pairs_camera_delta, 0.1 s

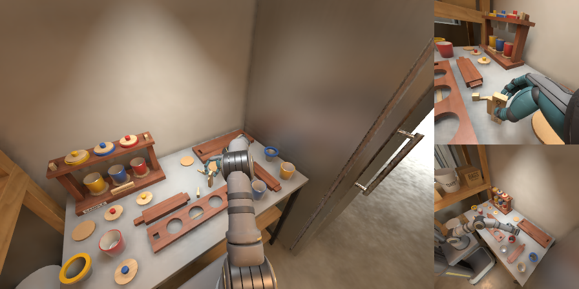R -29 143 824, -25 96 10, -90 -27 34, 28, tips 13 19 104, 20 60 105, 5 59 105. Base. Camera 711, 0 -78 -62

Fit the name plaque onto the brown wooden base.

position x=-1 y=+6 z=+1 rotation rx=+0.1 ry=+0.2 rz=+0.3 grip=-1 thumb thumb_x=+0 thumb_y=+0 thumb_z=+0 index index_x=+0 index_y=+0 index_z=+0 middle middle_x=+0 middle_y=+0 middle_z=+0 | base forward=+0 left=+0 turn_left=+0.0
